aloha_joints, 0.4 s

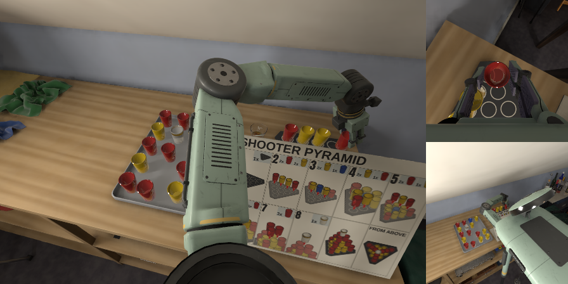R joints -19 105 101 89 78 50 -7, 795 -345 91, 23 -44 -87, -88 -47 0, 46. Torso joints 616. Base. Head 12 48. Camera 233 16 584, 66 14 -74, 21 -98 0
[-0.324, 1.828, 1.765, 1.548, 1.365, 0.868, -0.115, 0.38, 0.616, 0.000, 0.000, 0.000, 0.210, 0.836]

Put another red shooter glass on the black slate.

[-0.326, 1.786, 1.768, 1.474, 1.350, 0.877, -0.027, 0.32, 0.616, 0.000, 0.000, 0.000, 0.209, 0.835]
